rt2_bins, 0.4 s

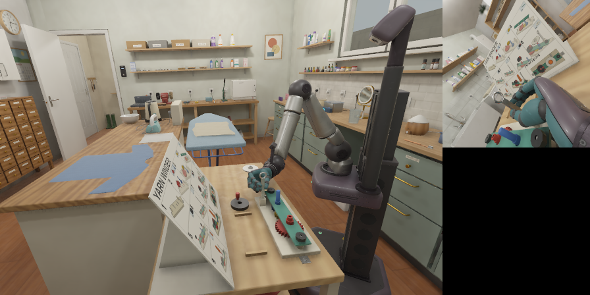R 304 463 90, -50 87 0, 87 50 0, 6, tips 12 37 124, 22 57 126, 5 58 125, -10 43 56, -22 42 50. Base. Camera 132 1104 469, 43 -84 -33, -90 -44 -4

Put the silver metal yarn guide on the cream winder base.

0 128 128 128 128 128 128 255 128 128 128 129 129 129 128 128 128 128 128 128 128 128 128 128 128 128
